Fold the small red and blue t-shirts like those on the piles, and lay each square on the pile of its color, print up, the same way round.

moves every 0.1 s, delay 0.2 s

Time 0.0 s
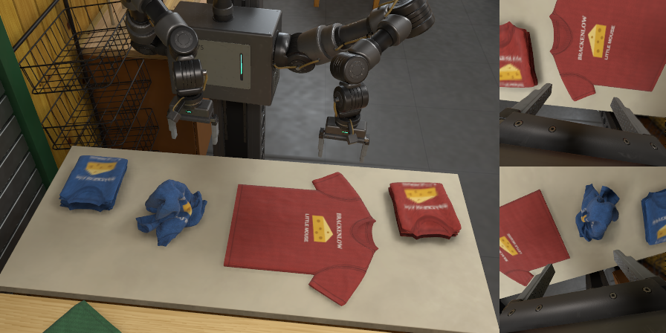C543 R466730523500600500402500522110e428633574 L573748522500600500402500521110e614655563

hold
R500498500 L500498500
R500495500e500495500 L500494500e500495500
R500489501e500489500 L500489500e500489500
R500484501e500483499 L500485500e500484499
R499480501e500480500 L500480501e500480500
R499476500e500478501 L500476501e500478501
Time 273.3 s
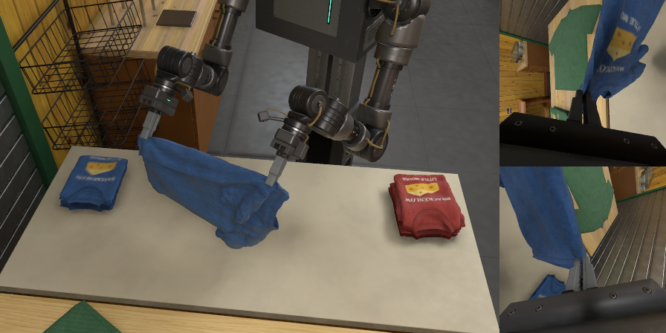C543 R436711502463567435468425441003e473725595 L517711459457568440532573560005e587729519

B500500505
B500500516
B500500531
R502500499 L502500499 B500500544
R503499498 L503500499 B500500555
B500500563
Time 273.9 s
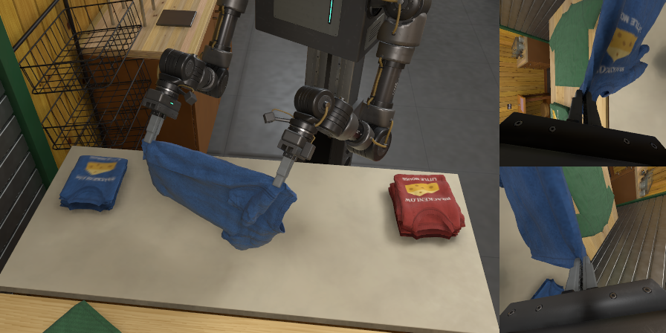C543 R443711494468567433472425440003e475725587 L526711456462568437528573562005e595729521

B500500569
R500500500 L501499501 B500500572
B500500571
B500500569
B500500563
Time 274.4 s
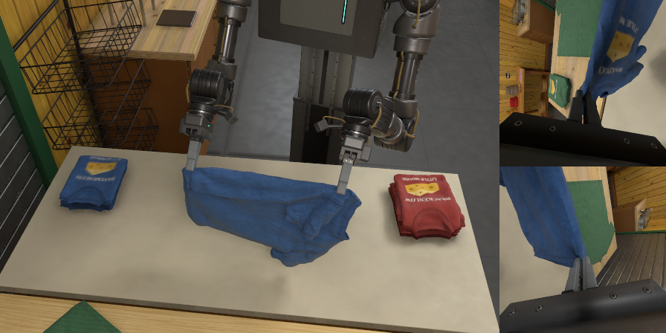C543 R476711467485567427488425434003e483725564 L567711451478568430512573567005e616729533

B500500555
B500500543
R498500502 L498500500 B500500530
B500500515
R497500501 L497499500
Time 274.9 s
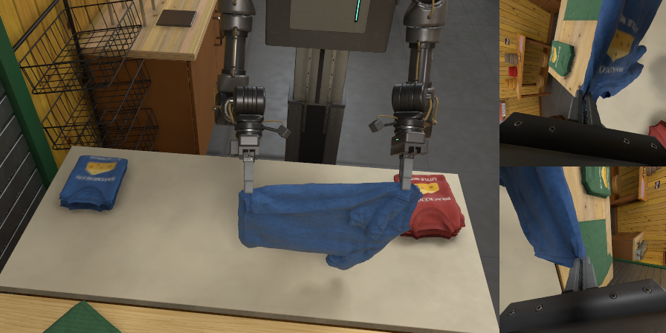C543 R509711451501567425502425433003e493725550 L600711455493568427497573568005e630729544

hold
hold
hold
hold
hold
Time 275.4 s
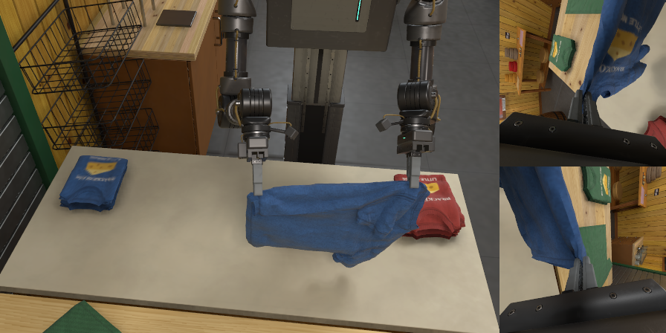C543 R510711451502567425503425434003e494725549 L602711456495568427497573568005e631729544

hold
hold
hold
hold
hold
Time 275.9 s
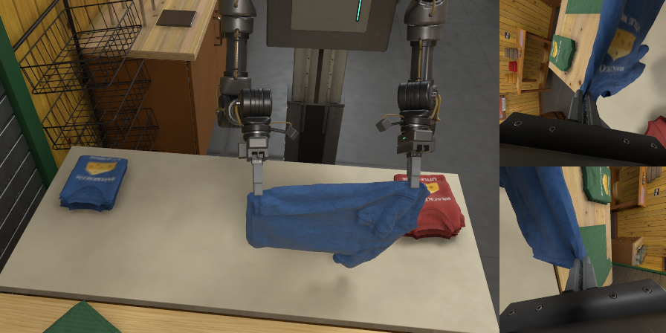C543 R510711451502567425503425434003e494725549 L602711456495568427497573568005e631729544

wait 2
R498500495 L498500496
R497500489 L496500492499499500500
R496500483500499501500 L495500487
R494500478 L494500484498499500500
R492500473 L492499481498498500500
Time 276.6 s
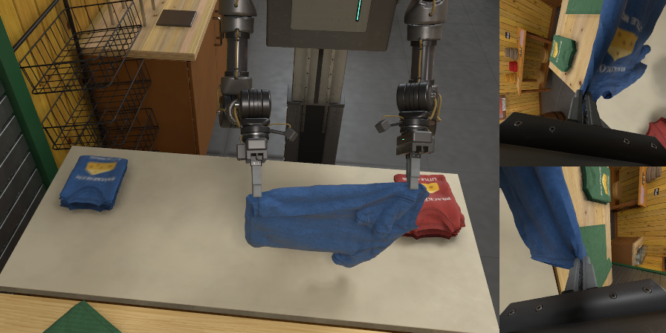C543 R509711448502567425504425434003e497724547 L601711454495567426496574567005e633727541

R490500471499499501500 L490500480498498500500
R489500472 L488500481497498500500
R488501474499499502500 L487502483496497500500
R486505481500498502500 L484505489496497500500
R484509490500498502500 L483511497496497500500
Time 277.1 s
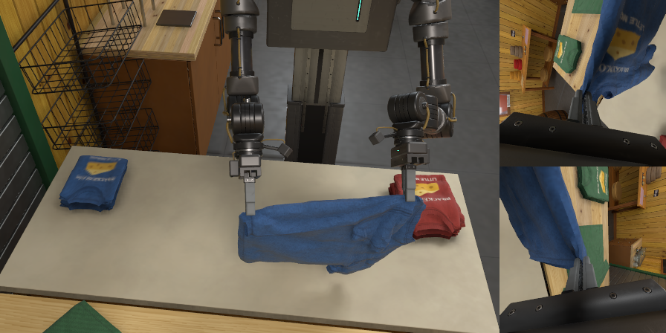C543 R504712433502566425506425434003e501717539 L596711443499564423494577564005e643718529

R487516504501499502500 L486517507498498500500
R490521514 L491522515501500501500
R492524520501501501500 L493524521
R494523521502501501500 L494523522
R495523521502501501500 L495523521502500500500
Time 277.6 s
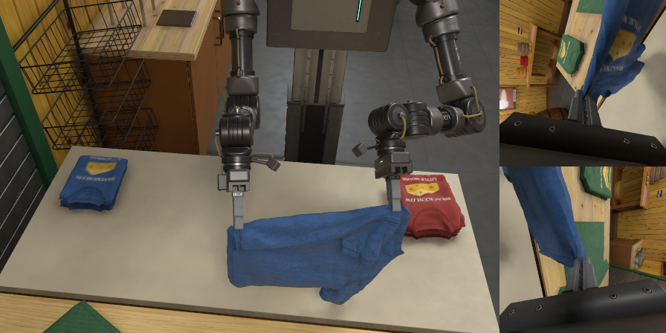C543 R498720433502567426509426433003e500721543 L589720445501562421491579561005e653711524

R496523520 L496523520503501501500
R496522521501500501500e503513523 L496523521503501501500
R497521522502500501500 L497522522503501501500
R498521523 L498521523503501501500
R498521524501501501500 L498520524503501501500
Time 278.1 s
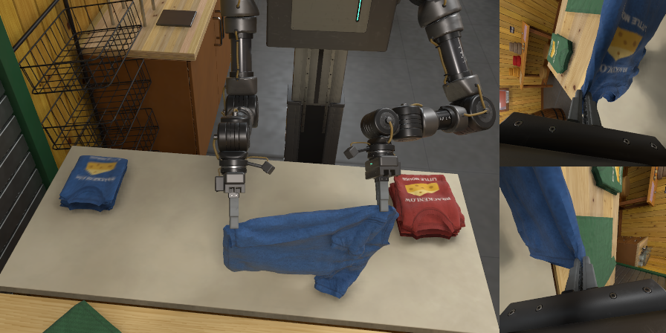C543 R495732444500569428510428431003e501728555 L587732456500564423491576564005e659710525

R497520525502501501500 L496520525503501501500
R496519525 L496519525504501501500
R496518526502500501500 L496518526504501502500
R497517527502500501500 L497518528504501502500
R497515527503500501500 L497516527504501502500
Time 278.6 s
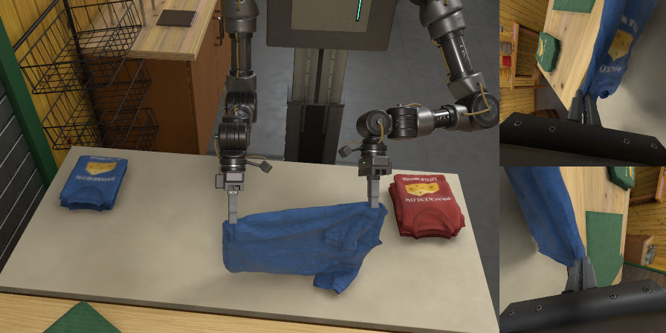C543 R494743457498571430509430429003e499734569 L585743469497569427491572569005e662710527

R497516526503500501500 L497516527504501502500
R496516526503500501500e503506524 L497516527504501501500
R496516527 L496515527505501501500
R497516527502501500500 L496517527505501501500
R497517526502501501500 L497518527504501501500
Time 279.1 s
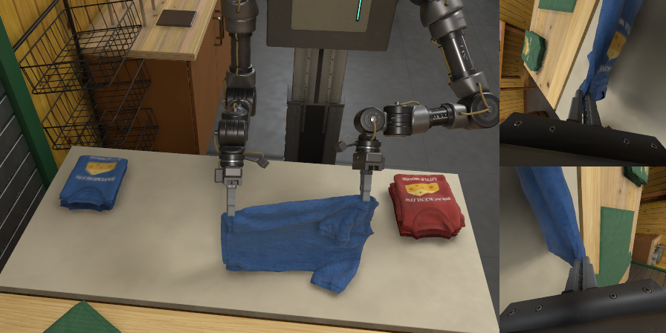C543 R492752472497575433510434426003e500737583 L583752484494573432490567574005e664711530

R496518525502500501500 L497517525504501501500
R496519525 L496518524504500501500
R497519525e514500526 L496519525504500500500
R497519525e512500526 L498519524504500500500
R497519525501500500500e508499525 L498520525505500500500
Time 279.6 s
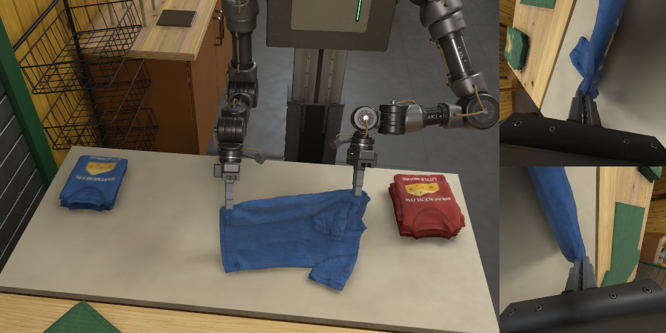C543 R490761486496576435510436424003e502738597 L581761498492578438489561578005e663711529

R496519525 L497520525505500500500
R496520524 L496519525504500500500
R496521524 L496519525504500500500
R496520524501499500500 L496520525503499499500
R497519525501499499500 L496520525502499499500
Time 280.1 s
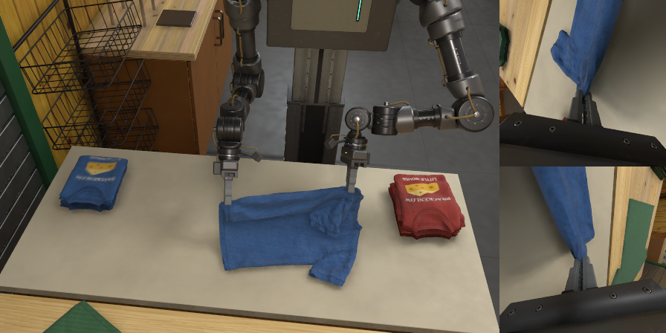C543 R488772499496577436510436423003e504737611 L580772511492583444490555583005e659713529

R497519525501498498500e498496521 L497519524500498498500
R497519524501498498500 L497518524498498497500
R497518523501498497500 L497518523497498496500
R496519524501497497500 L497519524497497496500
R496518524501497497500 L497519525497497496500
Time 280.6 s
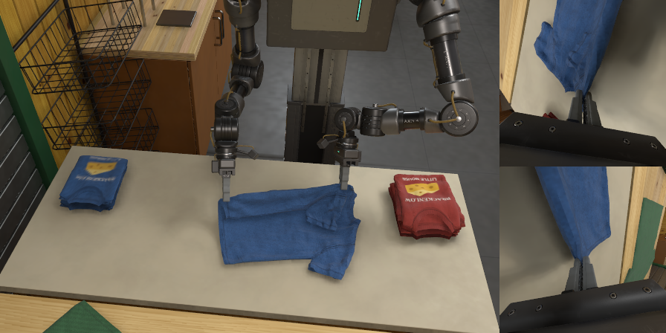C543 R487782512500578437511437423003e502735622 L578782524496583444489556582005e646714524

R497518523501498497500 L497518524497498497500
R498516521501498498500 L498516521498498497500
R498513517501498498500 L498513517499498497500
R498509512 L499509513499498498500
R499506507 L499506508499499499500
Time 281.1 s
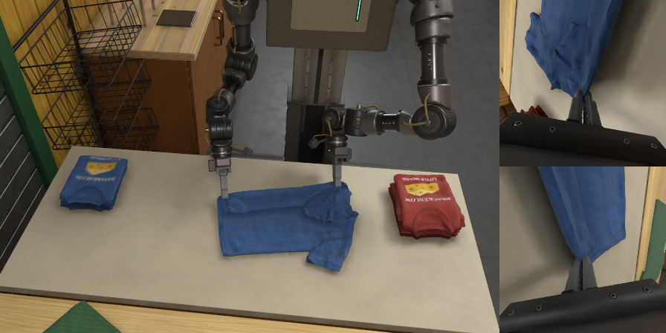C543 R485791524507578438511438422003e497733631 L576791536504579439489561579005e633720529

R499503504 L499503504
hold
R500500500
hold
hold
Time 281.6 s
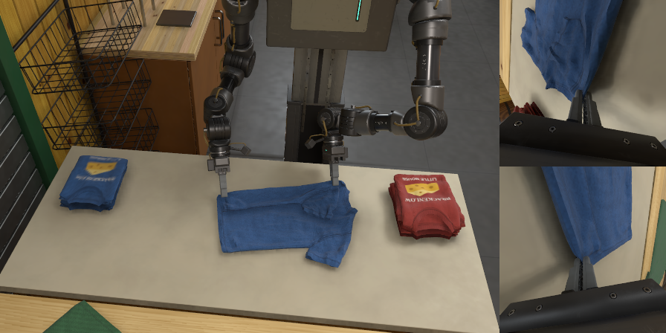C543 R484794526508579439510438422003e497732632 L576794539506579439489562578005e631721531

hold
hold
R500500500500500500519 L500500500500500500518
Re502501498
hold
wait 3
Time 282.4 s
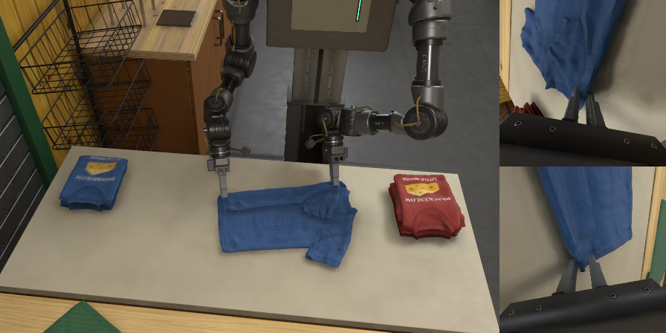C543 R484794526508579439510438422022e497733632 L576794539506579439489562578023e631721531

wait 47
R500500504 L500500504
R499499508501500500500 L500500509501500500500
R498499514 L498499514501501501500
R498498518502500500500 L498498518502501502500
R498495517503500501500 L497495517504502504500
